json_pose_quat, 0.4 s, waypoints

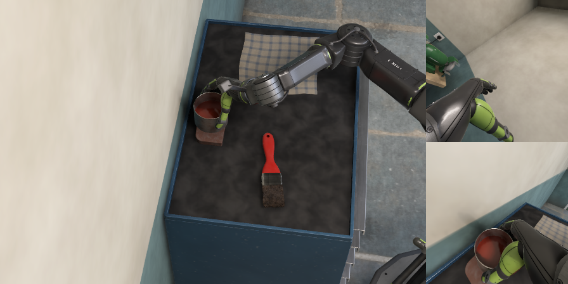R 427 -662 58, 47 -17 -87, -33 -94 0, 94, tips 15 -7 123, 22 102 125, 5 102 125, -12 94 122, -27 92 108. L 459 24 302, 50 -85 17, -84 -53 -14, 96, tips 15 12 123, 21 -106 124, 4 -106 125, -13 -107 122, -28 -104 102. Camera 1081 280 1530, -33 -47 -82, -80 60 -2
{"right": {"position": [0.427, -0.662, 0.058], "rotation": [0.045, 0.953, -0.163, 0.253], "gripper": 0.094, "thumb": [0.015, -0.007, 0.123], "index": [0.022, 0.102, 0.125], "middle": [0.005, 0.102, 0.125], "ring": [-0.012, 0.094, 0.122], "little": [-0.027, 0.092, 0.108]}, "left": {"position": [0.459, 0.024, 0.302], "rotation": [0.331, 0.536, -0.357, 0.690], "gripper": 0.096, "thumb": [0.015, 0.012, 0.123], "index": [0.021, -0.106, 0.124], "middle": [0.004, -0.106, 0.125], "ring": [-0.013, -0.107, 0.122], "little": [-0.028, -0.104, 0.102]}}

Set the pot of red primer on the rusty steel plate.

{"right": {"position": [0.426, -0.661, 0.060], "gripper": 0.096, "thumb": [0.015, -0.021, 0.118], "index": [0.021, 0.116, 0.118], "middle": [0.005, 0.116, 0.120], "ring": [-0.012, 0.117, 0.116], "little": [-0.027, 0.110, 0.098]}, "left": {"position": [0.459, 0.025, 0.302], "rotation": [0.331, 0.536, -0.356, 0.690]}}
